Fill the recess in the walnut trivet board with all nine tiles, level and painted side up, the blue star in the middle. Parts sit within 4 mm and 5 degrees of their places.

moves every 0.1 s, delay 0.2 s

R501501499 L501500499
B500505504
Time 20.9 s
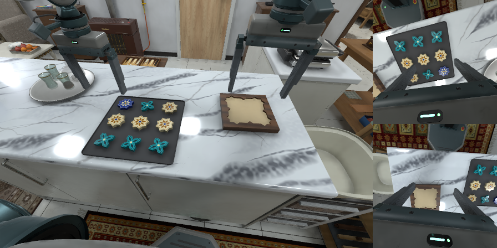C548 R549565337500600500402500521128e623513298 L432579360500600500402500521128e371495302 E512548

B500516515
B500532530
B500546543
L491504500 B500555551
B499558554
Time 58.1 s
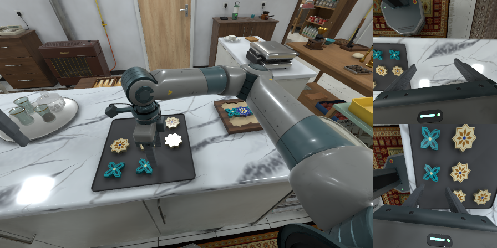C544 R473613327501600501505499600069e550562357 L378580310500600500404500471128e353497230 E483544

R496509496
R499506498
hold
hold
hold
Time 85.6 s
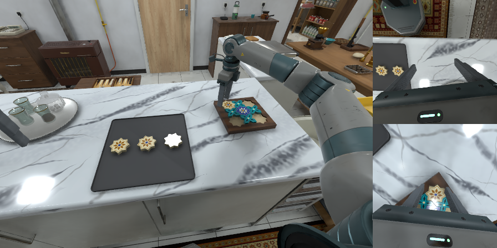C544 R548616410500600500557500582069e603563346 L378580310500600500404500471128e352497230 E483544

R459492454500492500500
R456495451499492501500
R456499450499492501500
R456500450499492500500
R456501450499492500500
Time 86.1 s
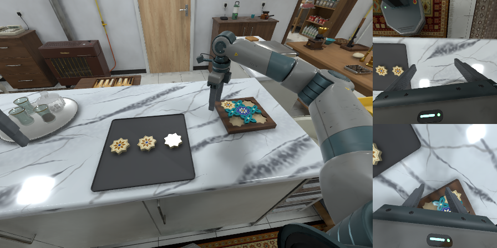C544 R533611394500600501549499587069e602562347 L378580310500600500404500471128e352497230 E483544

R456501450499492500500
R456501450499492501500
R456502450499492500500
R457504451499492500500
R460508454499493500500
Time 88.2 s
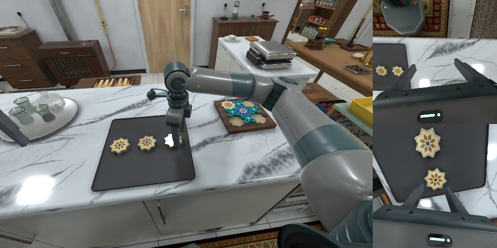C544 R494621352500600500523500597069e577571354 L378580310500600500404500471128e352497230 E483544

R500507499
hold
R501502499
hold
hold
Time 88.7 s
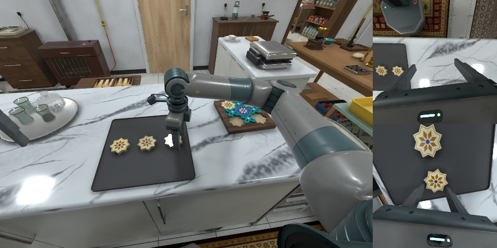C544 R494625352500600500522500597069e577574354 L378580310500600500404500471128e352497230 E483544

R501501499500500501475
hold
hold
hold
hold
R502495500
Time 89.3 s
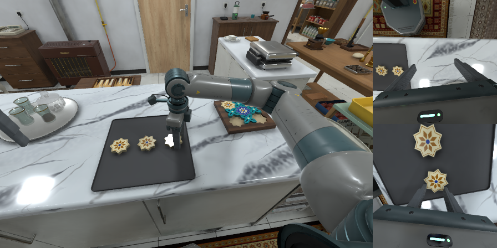C544 R494625352500600500522500597054e577574354 L378580310500600500404500471128e352497230 E483544

R503486500
R508477502501501500500
R517470504501502500500
R530470508500504500500
R544473512500505500500
R556479516499506500500
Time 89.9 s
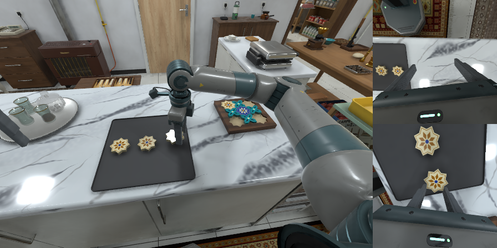C544 R497617353500600500524500597054e579570354 L378580310500600500404500471128e352497230 E483544

R565485519500506500500
R569491520500507500500
R571496520500507499500
R571499520500507499500
R571500521500507499500
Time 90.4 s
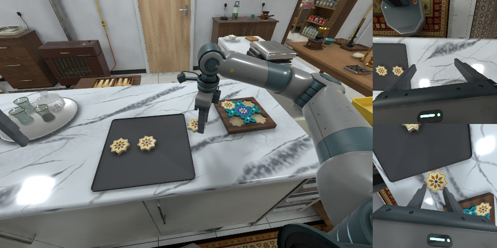C544 R520610360499600500532500595054e599565348 L378580310500600500404500471128e352497230 E483544

R571501521500507500500
R571501521500507500500
R571500520500507500500
R571500520501507499500
R571501520501507499500
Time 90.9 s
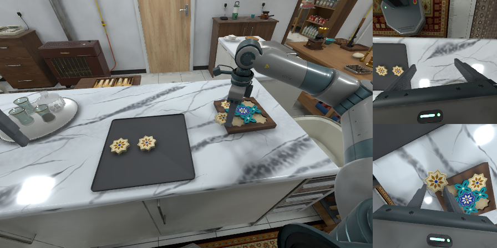C544 R549610369499600499541501591054e622564335 L377580310500600500404500471128e352497230 E483544

R571502521501507499500
R567505520500507500500
R563508518500507500500
R552512514501507499500
R541513511501507499500
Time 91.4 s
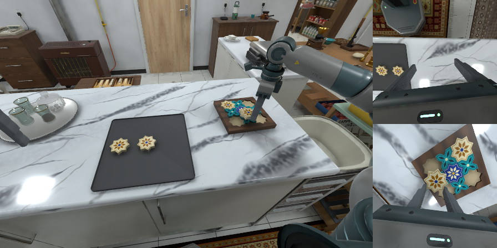C544 R578611377499600499550501587054e637562321 L377580310500600500404500471128e352497230 E483544

R527513507501506499500
R516511504500505500500
R507508501
R502505500
hold
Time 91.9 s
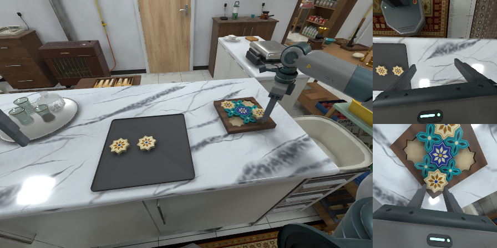C544 R592616382500600500558501582054e642562314 L377580310500600500404500471128e352497230 E483544

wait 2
R500501499
R500502498
R500504498
R500506498
R500507498
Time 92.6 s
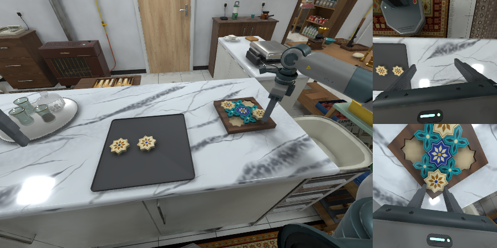C544 R592617382499600500558501581054e643562314 L377580310500600500404500471128e352497230 E483544

R500508499
R500507499
R500507499
R499507499
R499507499
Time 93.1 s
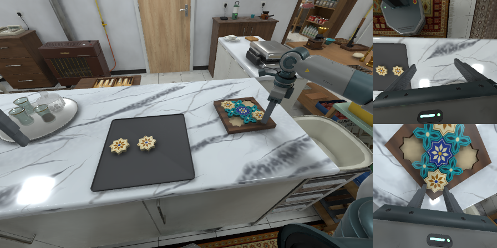C544 R593620381500600500558501581054e643563313 L377580310500600500404500471128e352497230 E483544

hold
R500502499
hold
hold
R500502499500500500515
hold
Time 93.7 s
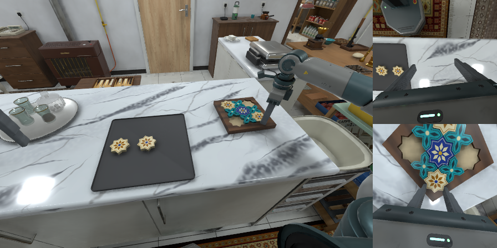C544 R593621382500600500558500581054e643563313 L377580310500600500404500471128e352497231 E483544

R499498499
R499492499
R495485498501499500500
R487481495501497500500
R476479492500495500500
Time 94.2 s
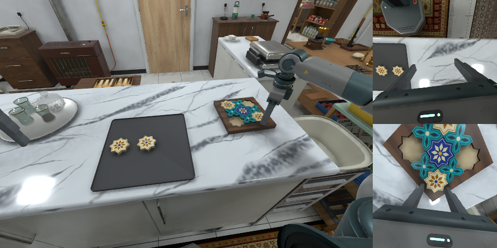C544 R592620381500600500558500581069e643563313 L377580310500600500404500471128e352497230 E483544

R463481490500492500500
R451484487500490500500
R442488485500489500500
R436492483500489500500
R434496483499488500500
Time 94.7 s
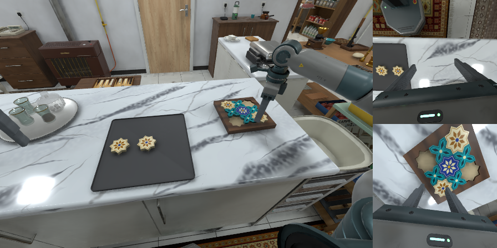C544 R579612378500600501550500587069e639563318 L377580310500600500404500471128e352497230 E483544

R433499482499488500500
R433500482500488500500
R433500482500488500500
R433500482500488500500
R433500482500488501500
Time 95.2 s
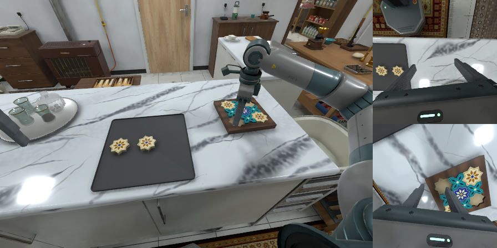C544 R552611372500600500535500594069e626566331 L377580310500600500404500471128e352497230 E483544

R433501482500488501500
R433501482500488501500
R434501482500488500500
R434500482500489500500
R434500483500489500500
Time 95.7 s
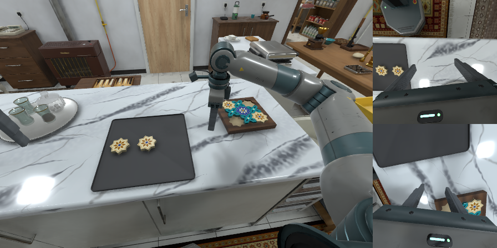C544 R525611365500600500518500598069e606569344 L377580310500600500404500471128e352497230 E483544

R433500483500488501500
R434501482500488501500
R434501482500488501500
R434500482500488501500
R434501482500488501500
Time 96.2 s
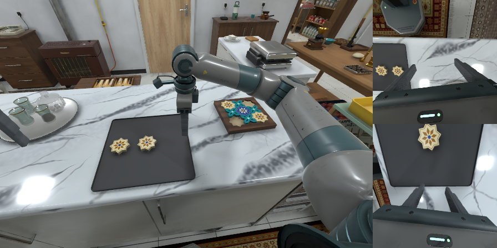C544 R497611358500600500502500600069e581570354 L378580310500600500404500471128e352497230 E483544

R434502482500488501500
R436505483500488500500
R440509484501488500500
R448512486501488501500
R460515489501489501500
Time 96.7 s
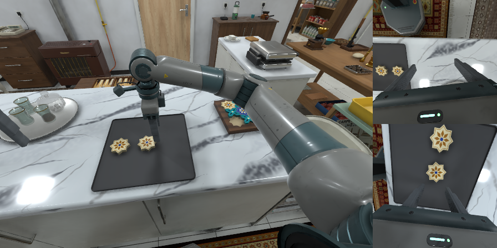C544 R470612352501600499484501599069e553569357 L378580310500600500404500471128e352497230 E483544

R472515492500490501500
R484514495500492501500
R492511497500494501500
R497508498
R499505499
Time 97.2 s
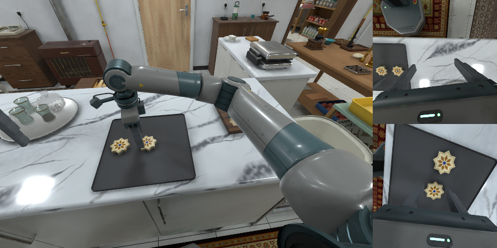C544 R455617348501600500470500595069e538570355 L378580310500600500404500471128e353497230 E483544

hold
hold
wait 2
R502504499
R502509500
R502513500
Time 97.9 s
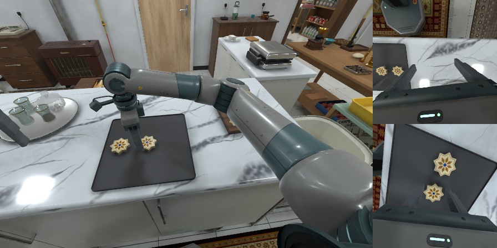C544 R454619348500600500468500595069e537571355 L378580310500600500404500471128e353497230 E483544

R501515500
R501513500
R501510499
R501506499
hold
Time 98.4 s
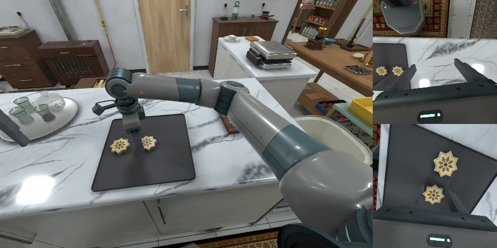C544 R455623348500600500468500595069e537574354 L378580310500600500404500471128e352497230 E483544

hold
hold
R501501499500500500475
hold
hold
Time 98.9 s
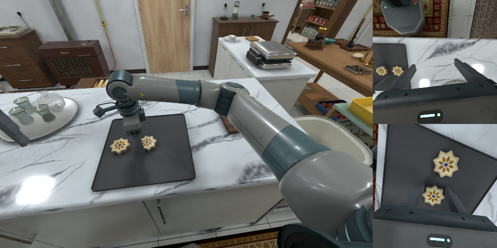C544 R455624348500600500468500595069e538575354 L378580310500600500404500471128e352497230 E483544

hold
R502500500
R502493500
R504485500
R510475502500499500500
R518470504500497500500
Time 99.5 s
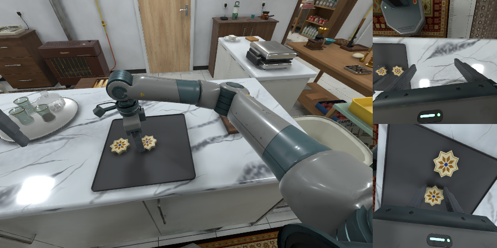C544 R455624348500600500468500595054e538575354 L378580310500600500404500471128e353497230 E483544

R530470508500495500500
R542474510500492500500
R553481514500491500500
R561486515500490500500
R565492516500490500500
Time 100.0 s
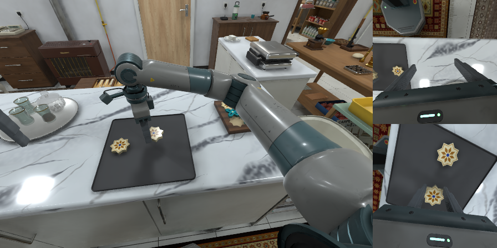C544 R465612351500600500462500593054e545568356 L378580310500600500404500471128e353497230 E483544

R566496516500490499500
R566499517500490499500
R565500517500490499500
R565501517500490500500
R566501517500490500500
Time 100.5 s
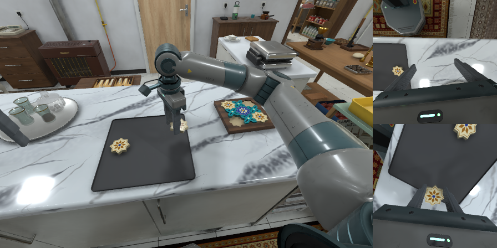C544 R491610358500600500449499586054e570567356 L378580310500600500404500471128e352497230 E483544

R566500517500490499500
R566500517500490499500
R566501516500490499500
R565501516500490500500
R565502516500490500500
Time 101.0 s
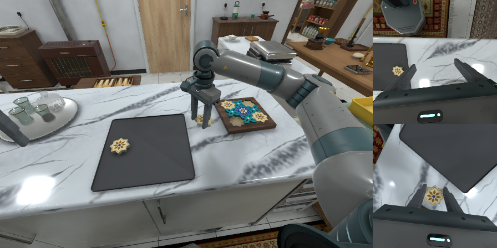C544 R517610365499600500437499578054e595567350 L378580310500600500404500471128e352497230 E483544

R565502517500490499500
R562506516500490499500
R556509515500490499500
R546512512500490500500
R535512509501491500500
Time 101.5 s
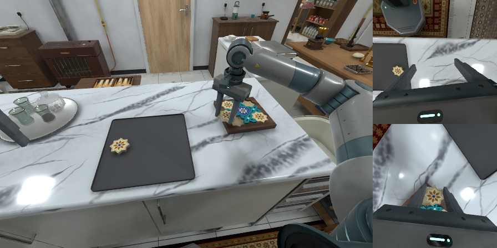C544 R543611372499600500427500568054e617566338 L377580310500600500404500471128e352497230 E483544

R523512505501492499500
R513510502501494499500
R506508500
R502505500500498500500
R501503499
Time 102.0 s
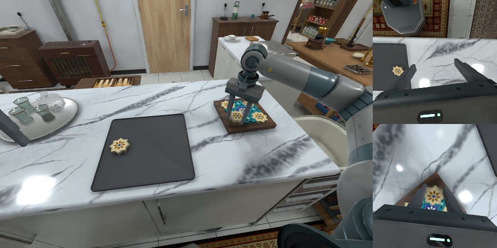C544 R555615375500600500419500559054e626567331 L377580310500600500404500471128e352497230 E483544

hold
hold
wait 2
R499501499
R499503498
R499506498
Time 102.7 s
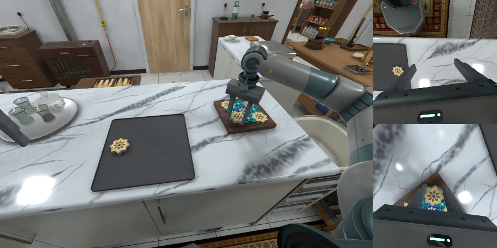C544 R556616375500600500419500558054e626567331 L377580310500600500404500471128e352497230 E483544

R500507498
R500508499
R500507499
R500508499
R500507499
